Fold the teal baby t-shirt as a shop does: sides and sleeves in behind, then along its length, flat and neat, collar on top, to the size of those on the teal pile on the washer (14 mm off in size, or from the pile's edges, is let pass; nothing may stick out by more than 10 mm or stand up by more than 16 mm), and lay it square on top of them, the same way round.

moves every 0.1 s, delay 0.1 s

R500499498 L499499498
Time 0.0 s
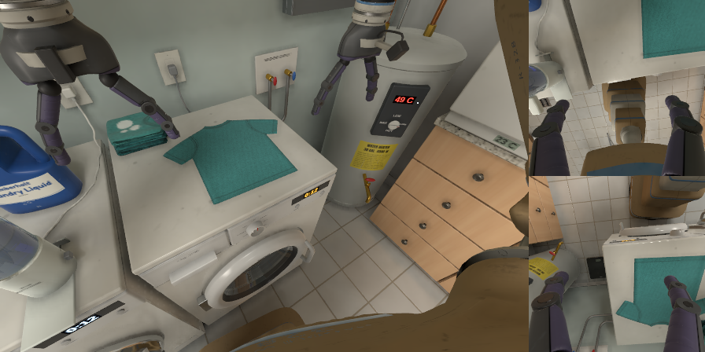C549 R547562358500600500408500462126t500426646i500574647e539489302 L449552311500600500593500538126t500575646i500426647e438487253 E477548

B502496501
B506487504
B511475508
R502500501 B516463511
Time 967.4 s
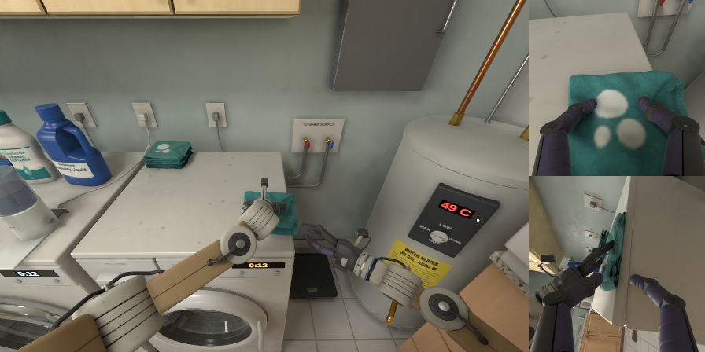C537 R532623348429511570525596509035t500474646i500526647e606606248 L503620375507557582600500491056t500537646i500464646e448589282 E497536

L497499499
hold
Li500498500
Lt500495499i500507499
Lt500491499i500514498
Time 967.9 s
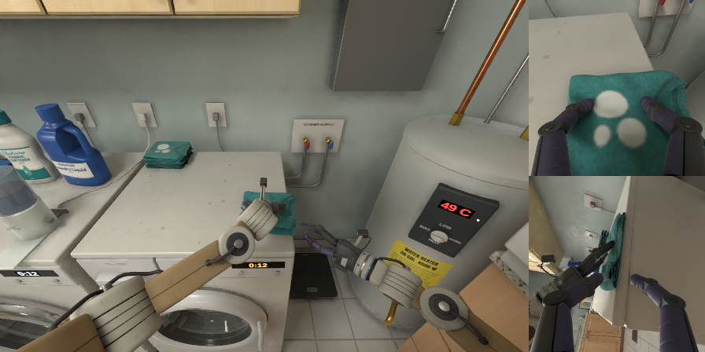C537 R532623348429511570525596509035t500474646i500526647e606606248 L502620375507557582600500491062t500540646i500461647e448589282 E497536

Lt500488498i500517497
L499499499t500491499i500511498
Li500505500
Lt500497501
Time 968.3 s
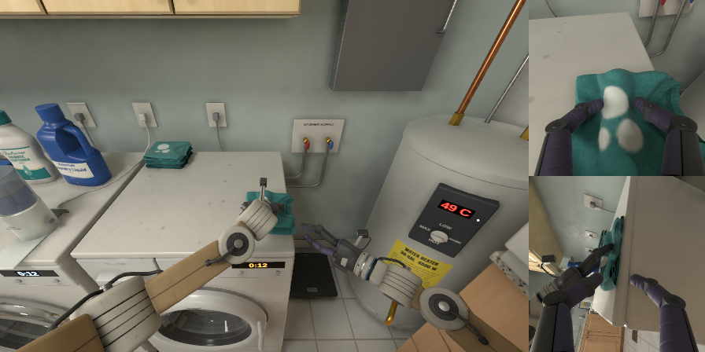C537 R532623347429511570525596509035t500474646i500526647e606606248 L502620375507558582600500491035t500528644i500476644e448589281 E497536

Lt500499501i500500501
hold
Li500500501
Li500500501
Lt500502501i500497501
L499500499i500496501
Lt500513501i500485501
Lt500513500i500484500
Lt500513500i500484500
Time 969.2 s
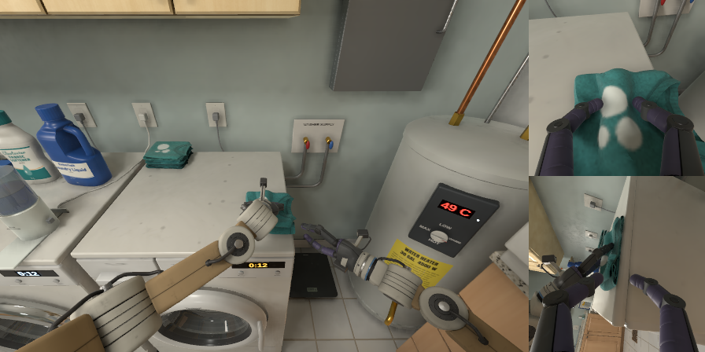C537 R532623348429511570525596509035t500474646i500526647e606606248 L502620375507557582600500491049t500535646i500468647e448589282 E497536

Lt500509499i500488499
Li500491500
Lt500506500i500490500
hold
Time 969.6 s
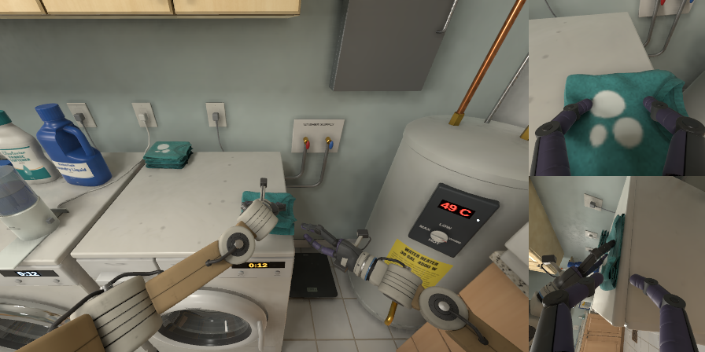C537 R532623348429511570525596509035t500474646i500526647e606606248 L502621375507557582600500491070t500545646i500458646e448589281 E497536

Lt500504500i500492500
hold
Lt500498500i500502500
Lt500491500i500512500
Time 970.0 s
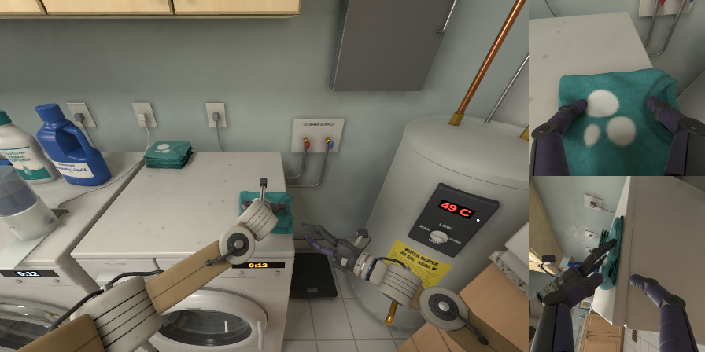C537 R532623348429511570525596509035t500474646i500526647e606606248 L502621375507557582600500491081t500549646i500451646e448589281 E497536

Lt500485500i500522499
Lt500483499i500526497
Lt500487498i500519497
Lt500496499i500506499
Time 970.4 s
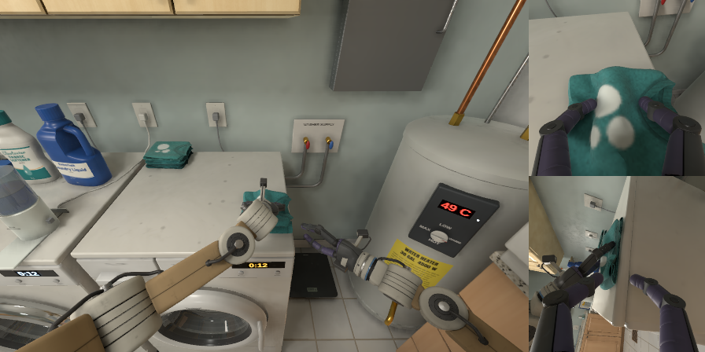C537 R532623348429511570525596509035t500474646i500526647e606606248 L502621375507557582600500491043t500533645i500473645e448589282 E497536

Lt500508501i500490502
Lt500515502i500479503
Lt500515501i500479502
Lt500511500i500482500
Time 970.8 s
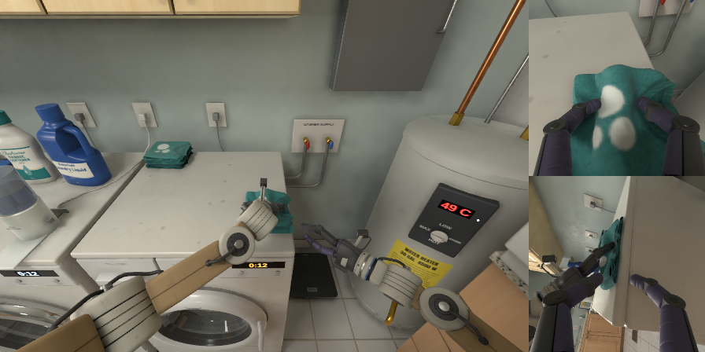C537 R532623347429511570525596509035t500474646i500526647e606606248 L502621375507557582600500491054t500538646i500468646e448589281 E497536

Lt500507500i500487500
Li500490500
L498499499t500501500
L498496499t500497500i500502500
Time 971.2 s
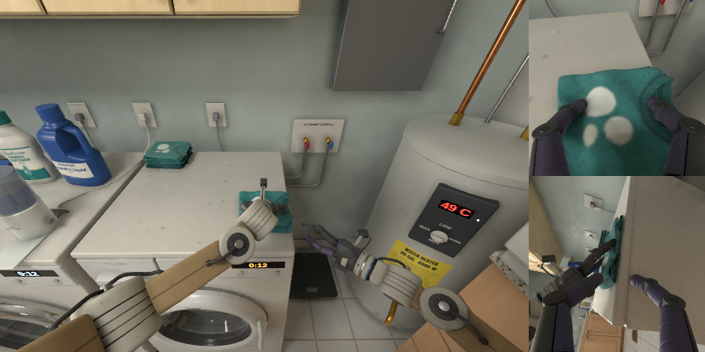C537 R532623348429511570525596509035t500474646i500526647e606606248 L502621375507557582600500491083t500550646i500450647e448589282 E497536

L498491499t500490500i500515500
L499486499t500483499i500526498
L500482499t500481498i500529496
L499483499t500508500i500491500
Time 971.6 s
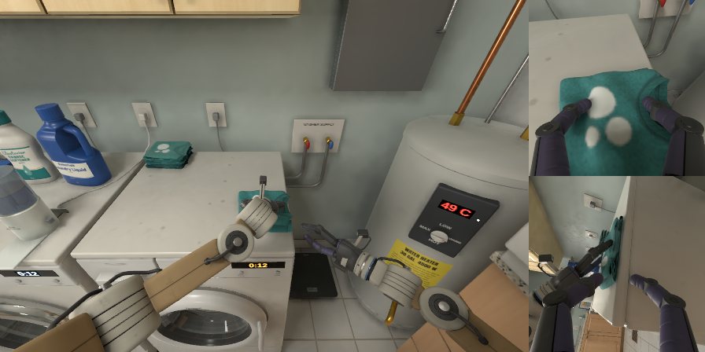C537 R532623347429511570525596509035t500474646i500526647e606606248 L502617375507558581600500491052t500536646i500468646e448588282 E497536

L499485498t500514501
L499490499
hold
hold
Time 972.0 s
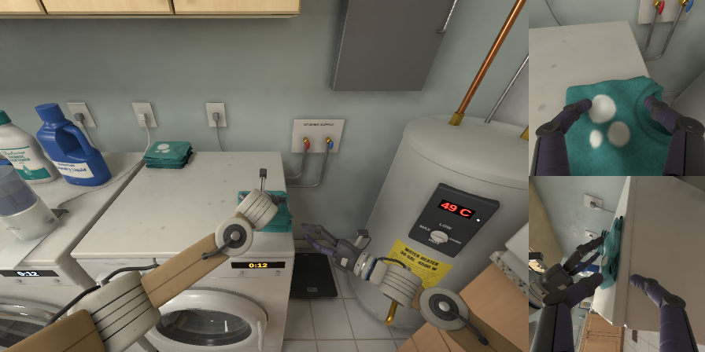C537 R532623347429511570525596509035t500474646i500526647e606606248 L502613375507558581600500491074t500546646i500455646e447587283 E497536

hold
L498497498500505501500t500497500i500504500
L498497498499509501500t500489500i500511500
L497497499499511502500t500489500i500512500
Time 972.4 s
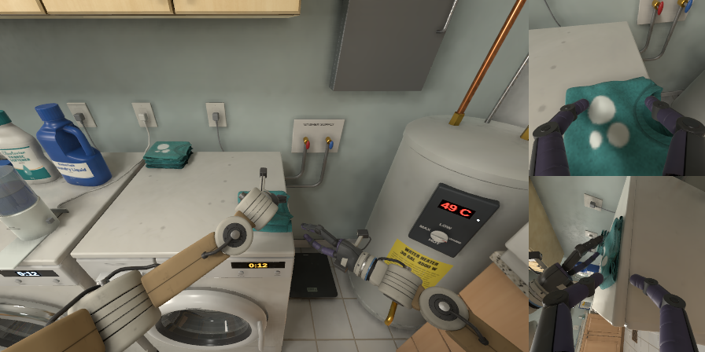C537 R532623347429511570525596509035t500474646i500526647e606606248 L502612375508558581599501489075t500546646i500454646e446588283 E497536

L498498499499512502500t500489500i500512500
L498497499499512502500t500488500i500512500
L498497499499512501500t500488500i500512500
L498497499498511501500t500487500i500512500
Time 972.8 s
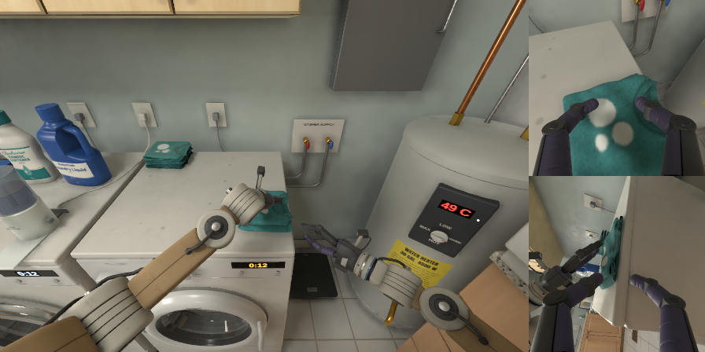C537 R532623347429511570525596509035t500474646i500526647e606606248 L502612375520559578596503473045t500531646i500469646e443591281 E497536

L499498499498512502500t500494500i500505500e497498502
L501502499499512502500t500494500i500505500
L502506499499511501500t500494500i500505500
L503510499499507501500t500494500
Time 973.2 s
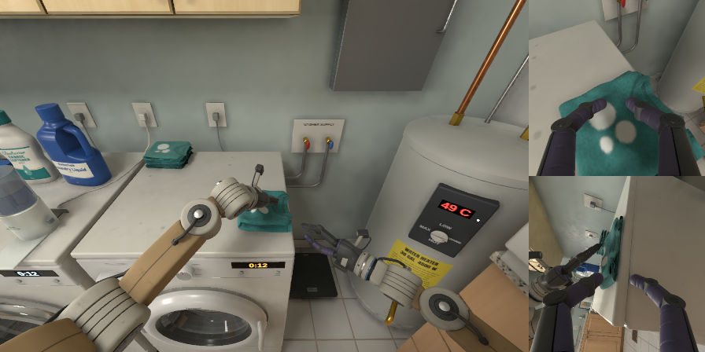C537 R532623347429511570525596509035t500474646i500526647e606606248 L502612375531562573590505457024t500519646i500479646e442591281 E497536

L503511499t500494500i500505500
L501511499t500494500i500505500
L500511499t500494500i500505500
L500509499t500494500i500505500
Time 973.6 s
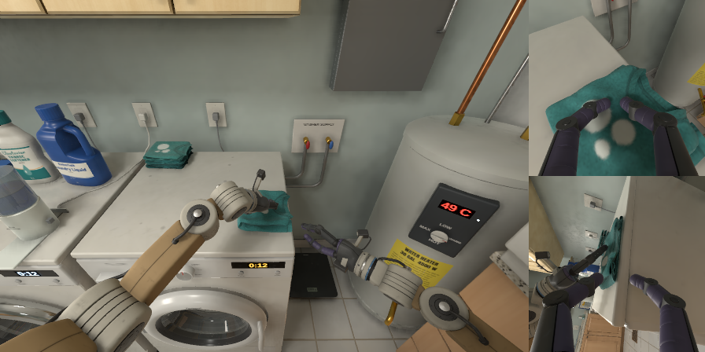C537 R532623347429511570525596509035t500474646i500526647e606606248 L504617375535563570587506452010t500511646i500485647e442591281 E497536

L500505499t500494500i500505500
L500502498t500494500i500505500
L500501498t500495500i500505500
L502500499i500506499
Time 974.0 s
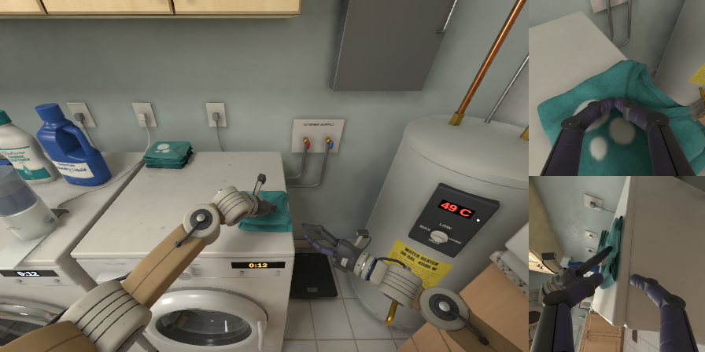C537 R532623347429511570525596509035t500474646i500526647e606606248 L504620375535563570587506452000t500504647i500490647e443592281 E497536

L505500499i500506499
L507500499t500498499i500507499
L509500499i500508499
L508500498i500509498
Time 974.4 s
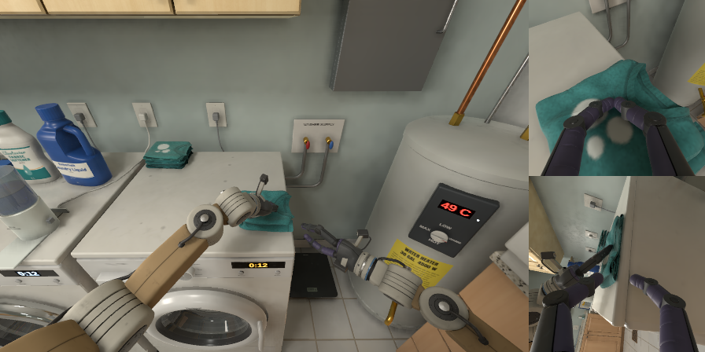C537 R532623348429511570525596509035t500474646i500526647e606606248 L506620375535562570587506452000t500503647i500490648e444591281 E497536

L507500498t500493497i500510496
L505500498t500486493i500521489
L503500499t500480488i500530482
Lt500479487i500532480
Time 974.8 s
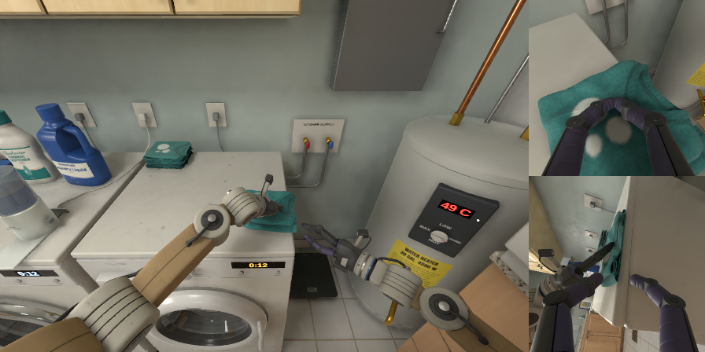C537 R532623348429511570525596509035t500474646i500526647e606606248 L509620375535562570587506452000t500503647i500492648e446590281 E497536

hold
hold
R497497503500498502500
R495496506499495504500
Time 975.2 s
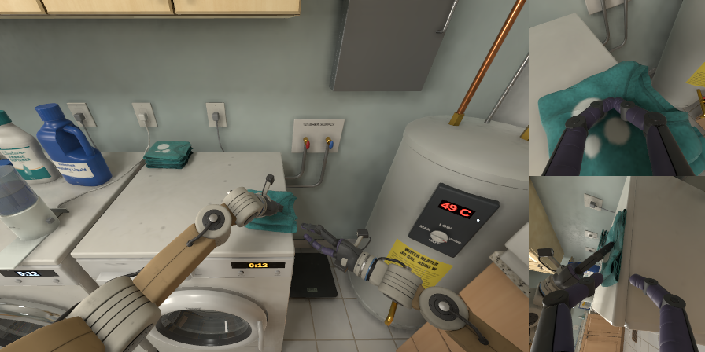C537 R532622348429511569524597510035t500474646i500526647e606606249 L510620375535562570587506452000t500502646i500492648e447590281 E497536

R494497508499494504500
R494496508499494505500i500499500
R493495508499493506500t500505499i500492498
R493494509499492507500t500504500i500496500
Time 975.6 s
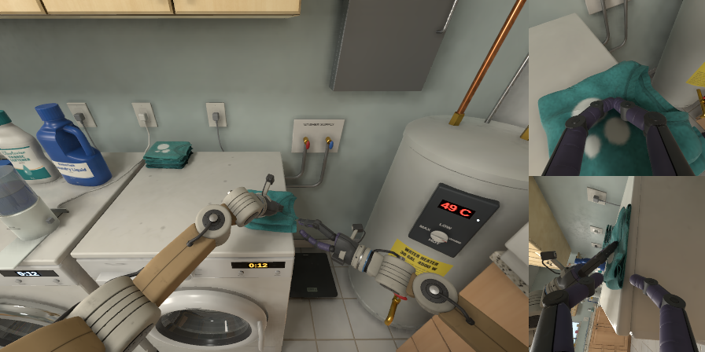C537 R530621351423507563517598510035t500474646i500525647e605605254 L510620375535562570587506452000t500502646i500492648e447590281 E497536

R494493507499494505500t500506499i500492498
R496492503t500501501i500500501
R497492500t500503499i500495499
R498493499t500499500i500501500
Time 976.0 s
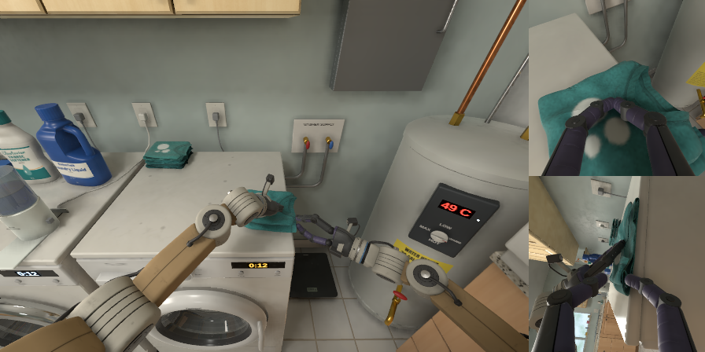C537 R528619353419503558510599510024t500479646i500519646e603604260 L510620375535562570587506452000t500502646i500492648e447590281 E497536

R497494499i500502500
R497494499t500499501i500501501
R496495500i500501501
R496496500t500501500
